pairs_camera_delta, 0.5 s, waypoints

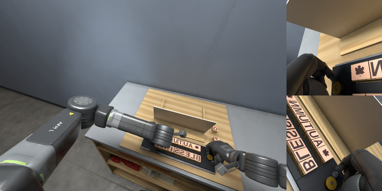R 317 291 548, 0 74 67, -13 -66 74, 15, tips 14 26 124, 15 68 125, 7 44 65, -9 40 58, -22 40 52. L 33 222 625, -20 75 63, 14 66 -74, 15, tips 15 -26 124, 15 -69 125, 7 -43 68, -9 -39 61, -21 -39 55. Base. Head 7 42. Camera 1489, 0 -74 -67

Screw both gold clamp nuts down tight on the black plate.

R: position x=+0 y=+0 z=+1 rotation rx=+0.0 ry=-14.1 rz=-12.5 grip=-5 thumb thumb_x=+1 thumb_y=+3 thumb_z=+0 index index_x=+0 index_y=-4 index_z=+0 middle middle_x=-1 middle_y=+0 middle_z=+10 ring ring_x=-1 ring_y=+0 ring_z=+8 little little_x=+1 little_y=-1 little_z=+7 | L: position x=+0 y=-1 z=+1 rotation rx=-0.1 ry=-14.1 rz=-12.4 grip=-5 thumb thumb_x=+0 thumb_y=-3 thumb_z=+1 index index_x=+0 index_y=+4 index_z=+0 middle middle_x=-1 middle_y=+0 middle_z=+6 ring ring_x=-1 ring_y=-1 ring_z=+5 little little_x=+0 little_y=+0 little_z=+5 | base forward=+0 left=+0 turn_left=+0.0
